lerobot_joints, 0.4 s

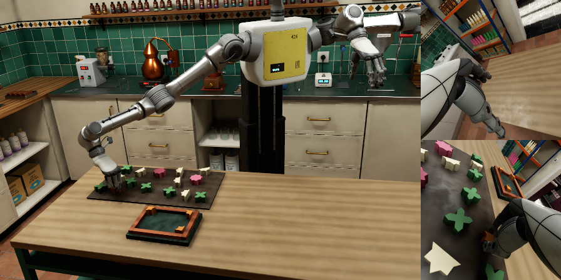R joints -9 58 44 43 83 -86 -91, 217 -842 874, 0 0 -100, 91 42 0, 6, tips 16 34 134, 17 64 135, 7 47 78, -11 43 69. L joints 88 50 -67 131 64 -97 98, 565 46 1263, 0 0 -100, -100 0 0, 104, tips 9 10 133, 25 -112 135, 6 -113 135, -11 -113 131. Torso joints 856. Base. Camera 1588 -875 1631, -87 29 -40, 34 94 -7
{"right_j1.pos": -9.5, "right_j2.pos": 58.3, "right_j3.pos": 43.5, "right_j4.pos": 42.9, "right_j5.pos": 83.3, "right_j6.pos": -86.4, "right_j7.pos": -90.9, "right_grip.pos": 6, "right_thumb_x.pos": 15.8, "right_thumb_y.pos": 33.5, "right_thumb_z.pos": 133.9, "right_index_x.pos": 17.0, "right_index_y.pos": 64.2, "right_index_z.pos": 134.9, "right_middle_x.pos": 6.7, "right_middle_y.pos": 47.3, "right_middle_z.pos": 77.8, "right_ring_x.pos": -10.8, "right_ring_y.pos": 43.4, "right_ring_z.pos": 69.2, "left_j1.pos": 88.5, "left_j2.pos": 49.6, "left_j3.pos": -67.1, "left_j4.pos": 131.4, "left_j5.pos": 64.3, "left_j6.pos": -96.5, "left_j7.pos": 98.1, "left_grip.pos": 100, "left_thumb_x.pos": 8.8, "left_thumb_y.pos": 9.9, "left_thumb_z.pos": 133.1, "left_index_x.pos": 24.9, "left_index_y.pos": -112.4, "left_index_z.pos": 134.9, "left_middle_x.pos": 6.5, "left_middle_y.pos": -112.6, "left_middle_z.pos": 135.3, "left_ring_x.pos": -11.3, "left_ring_y.pos": -113.2, "left_ring_z.pos": 131.3, "t1.pos": 856.3, "forward.pos": 0.0, "left.pos": 0.0, "turn_left.pos": 0.0}

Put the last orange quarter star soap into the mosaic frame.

{"right_j1.pos": -13.0, "right_j2.pos": 56.9, "right_j3.pos": 46.0, "right_j4.pos": 53.7, "right_j5.pos": 83.2, "right_j6.pos": -86.2, "right_j7.pos": -80.7, "right_grip.pos": 0, "right_thumb_x.pos": 16.7, "right_thumb_y.pos": 48.1, "right_thumb_z.pos": 129.7, "right_index_x.pos": 18.8, "right_index_y.pos": 52.9, "right_index_z.pos": 130.8, "right_middle_x.pos": 6.8, "right_middle_y.pos": 47.3, "right_middle_z.pos": 73.7, "right_ring_x.pos": -10.7, "right_ring_y.pos": 43.4, "right_ring_z.pos": 64.6, "left_j1.pos": 88.4, "left_j2.pos": 49.6, "left_j3.pos": -67.1, "left_j4.pos": 131.4, "left_j5.pos": 64.3, "left_j6.pos": -96.5, "left_j7.pos": 98.1, "left_grip.pos": 100, "left_thumb_x.pos": 8.8, "left_thumb_y.pos": 9.9, "left_thumb_z.pos": 133.1, "left_index_x.pos": 24.9, "left_index_y.pos": -112.4, "left_index_z.pos": 134.9, "left_middle_x.pos": 6.5, "left_middle_y.pos": -112.6, "left_middle_z.pos": 135.3, "left_ring_x.pos": -11.3, "left_ring_y.pos": -113.2, "left_ring_z.pos": 131.3, "t1.pos": 856.3, "forward.pos": 0.0, "left.pos": 0.0, "turn_left.pos": 0.0}
